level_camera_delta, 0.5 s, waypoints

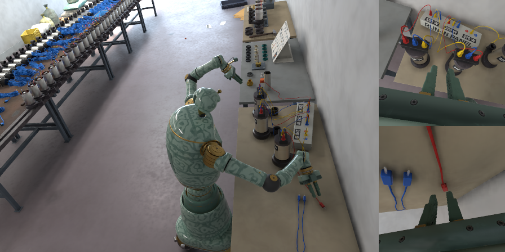R 466 1379 1031, 21 70 -69, 96 0 29, 20. L 177 1041 1768, 64 77 -9, -14 -1 -99, 20. Base. Camera 1428, -10 61 79, 99 17 0

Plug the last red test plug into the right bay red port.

R519536464482498494500 L500500500 B500500500
